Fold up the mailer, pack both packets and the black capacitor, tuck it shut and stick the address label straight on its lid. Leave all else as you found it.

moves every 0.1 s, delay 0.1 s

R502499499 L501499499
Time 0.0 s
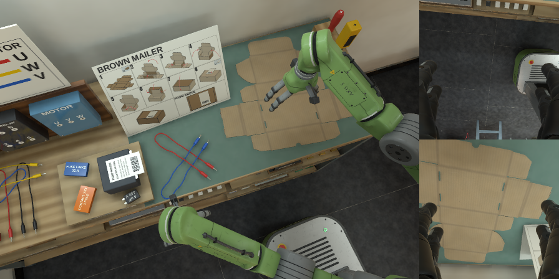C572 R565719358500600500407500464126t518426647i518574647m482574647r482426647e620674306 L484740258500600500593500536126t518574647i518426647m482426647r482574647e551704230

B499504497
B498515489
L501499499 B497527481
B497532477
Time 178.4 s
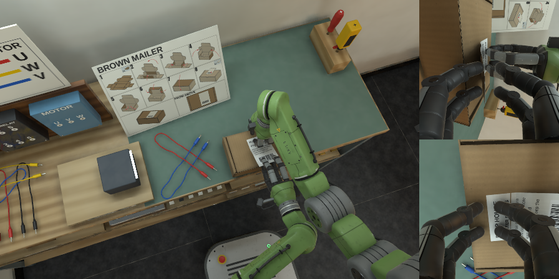C572 R543752336500600501527501404012t518486646i518514646m482515646r482485646e578705269 L550747310474527593493404526013t518515647i518486646m482484647r482515647e505727206

hold
Li500501499
hold
R501506499t500494502
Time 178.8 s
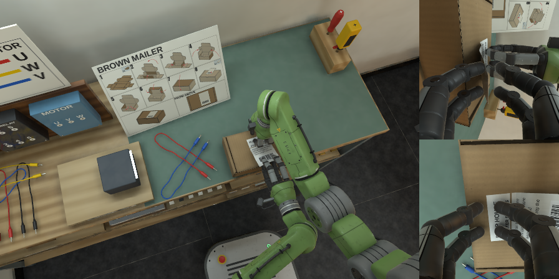C572 R543752336500600501527501404012t518486646i518514646m482515646r482485646e579705269 L550747310474528592493404527011t518515647i518487645m482485647r482515647e505727206

R501501499i500501501m500501501 Li500500501
R501494499t500491502i500505501m500504501r500491502
R501489500499497500500t500489502i500506500m500506500r500489502 Li500499501
R501487499500492500500t500496500i500504500m500504500r500495500
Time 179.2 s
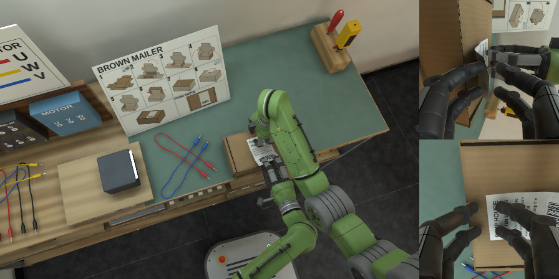C572 R543751336500600500528500404022t518479648i518517647m482517647r482480648e579705269 L550747311474528592493404527011t518515647i518487646m482485647r482515647e505727206

R501488498500479500500t500502499r500501499 L500499501500502500500i500498501
R500490497500467500500r500504499 L499499504500503500500
R500493497500463500500t500503499r500503499 L498500505500503500500
R501495497500464500500 L498500505500502500500
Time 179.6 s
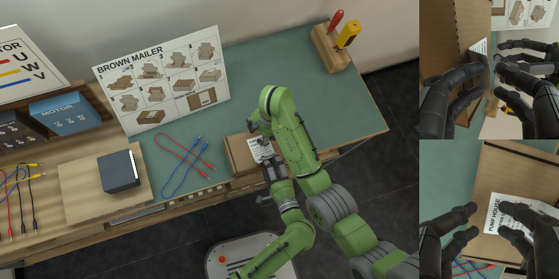C572 R544746336500600500553500415025t518478647i518520647m482520647r482478647e579701269 L550747312476528593493404527012t518515647i518486647m482485647r482515647e504727206

R501496498500466500500 L498500504500502500500
R501497498500465500500 L498499503501502500500
R501497497500459500500 L498500504501503500500
R501497495500453500500 L498500505500503500500
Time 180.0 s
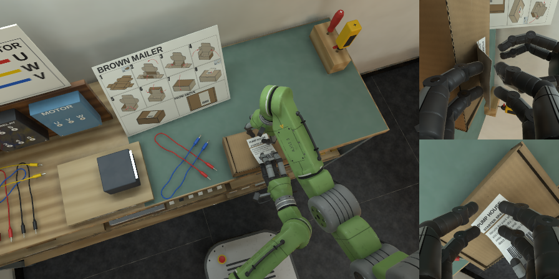C572 R544745335500600500591500458024t518479647i518520647m482520647r482480647e579698268 L549747314479527594494404527013t518515647i518485647m482485647r482515647e504727205

R502500493500450500500 L498500504500502500500
R503502492500453500500 L499500501i500499500
R502501495500471500500
R501500498500489500500
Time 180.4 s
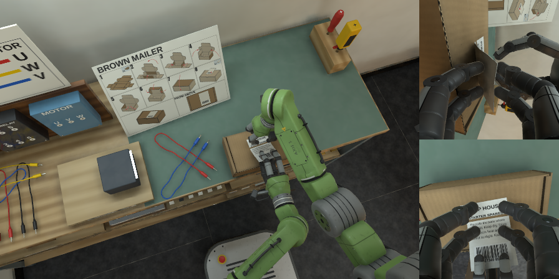C572 R545745333500600500597500523024t518479647i518520647m482520647r482480647e580696266 L548747315481528594495404527012t518515647i518486647m482486647r482515647e503727205

R500500499500498500500 Li500498500m500499500
Lm500499499
R502500500t500503500i500497500m500496500r500503500 Lm500498499
R511501505t500504498i500495498m500494498r500505498 L501501497499500499500
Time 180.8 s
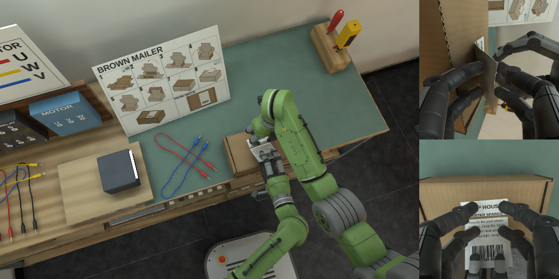C572 R545745333500600500596500527024t518480647i518520647m482520647r482480647e580695265 L548747315481528594495404527012t518515647i518486646m482486646r482515647e503727205

R521503511t500514495i500480492m500480492r500519493 L502502494497500499500i500497501
R526504515t500503500i500498500m500498500r500503500 L503502492497500500500m500497501
R527504514t500508498i500488496m500488496r500512496 L503502492497500500500i500496501
R522504511t500496503i500507504m500508504r500494504 L502502493497500499500m500499501
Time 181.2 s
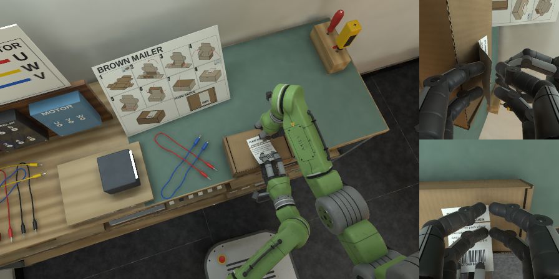C572 R553747338500600500596500527005t518488645i518509644m482509644r482490644e583695267 L549747313481531593494405530012t518515647i518486646m482484646r482515647e503727204

R516505508r500494503 L502501493497500499500m500501501
R509507504t500495502i500508503 Li500499500m500501500
R504510501 Li500501500m500501500
R501511500m500501500r500499500
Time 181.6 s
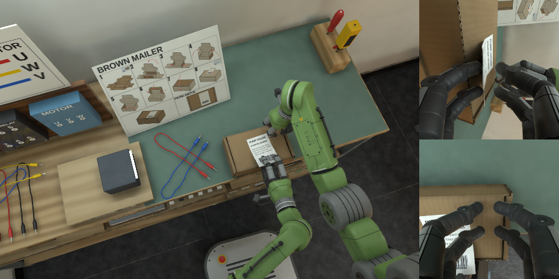C572 R559749341500600500596500527012t518485647i518514647m482514647r482486647e585696269 L550748311482534592493406534015t518515647i518483647m482484647r482515647e502727204

R500509500 Li500502500
R500506499
hold
Lt500496500i500503500m500503500r500497500
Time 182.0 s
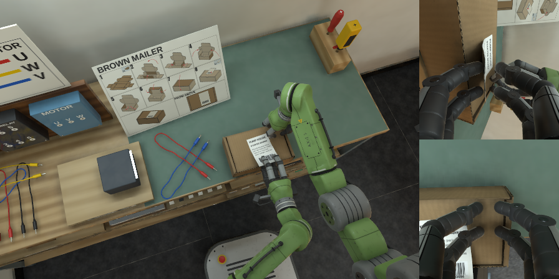C572 R559752341500600501596500527013t518485646i518514646m482515647r482485647e585698269 L550748311482534592493406533013t518515647i518485647m482485647r482515647e502727204

Ri500501501 Lt500494500i500506500m500505500r500495500
Lt500494500m500505500r500494500
Lt500494500i500506500m500505500r500494500
Lt500495500i500506500m500506500r500494500
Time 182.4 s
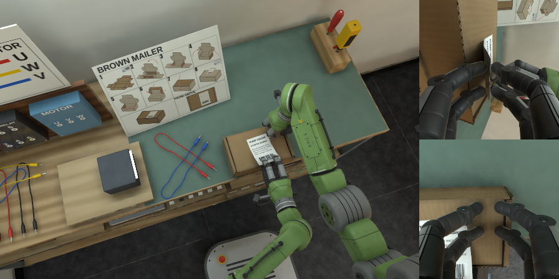C572 R559752341500600501596500527013t518485646i518514646m482515647r482485647e585698269 L550748311482534592493406533002t518508647i518490647m482489647r482510647e502727204

Rt501499501 Li500505500m500506500r500495500
Lt500496498i500504498m500503498r500497498
Lt500493496i500509495m500507495r500492495
Ri500502501 Lm500507496r500492495
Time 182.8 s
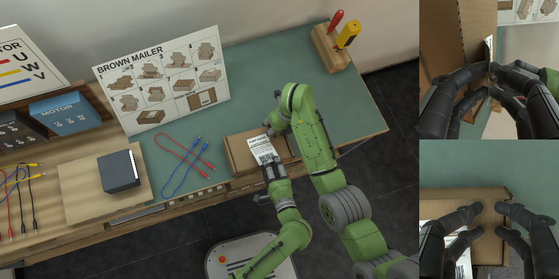C572 R559752341500600501596500527013t519486646i518514646m482515647r482485647e585698269 L550748311482534592493406533000t518506647i518492647m482493647r482507647e502727204

L500499500499500500500i500510495
L499495502496500499500i500509496r500493497
Rt500498501 L498490505494500498500
L498488507492500498500
